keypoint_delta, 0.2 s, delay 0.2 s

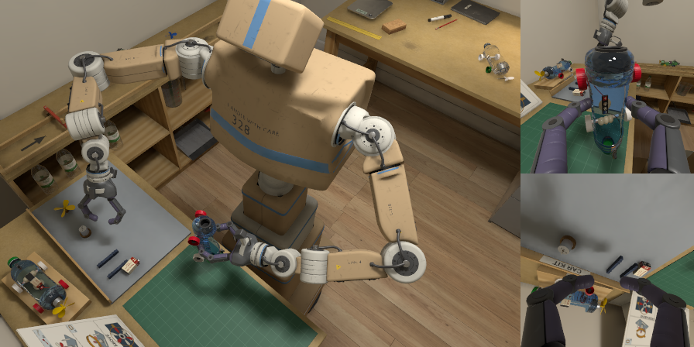R -455 987 577, -10 90 -42, 98 1 -22, 34, tips 0 -26 130, 0 25 131. L -146 953 508, -89 21 40, 40 -2 91, 45, tips 0 33 146, 0 -28 146. Base. Camera 1087, 0 79 61, 100 0 0

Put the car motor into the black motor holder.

R451532525470494516467493483t500500500i500500500 L500510500493499487505500514t500483496i500523493 B500500500
